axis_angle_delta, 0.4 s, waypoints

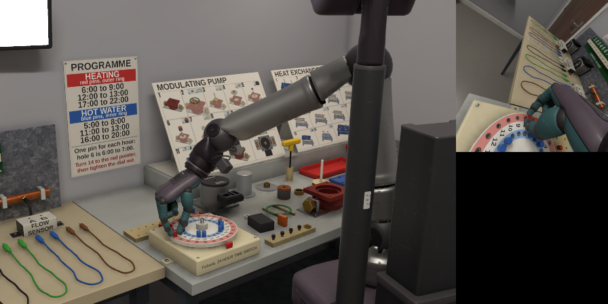R 272 403 68, 0 0 -100, -1 100 0, 0, tips 15 37 124, 16 57 125, 7 45 63, -10 43 56, -22 42 51. Base. Camera -823 703 585, 89 -35 -28, -36 -93 1

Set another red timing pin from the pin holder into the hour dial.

position: 0.0 0.0 0.0; gripper: 0.6; thumb: 0.0 -0.5 0.0; index: 0.0 0.4 0.0; middle: 0.0 0.0 0.0; ring: 0.0 0.0 0.0; little: 0.1 -0.1 0.0
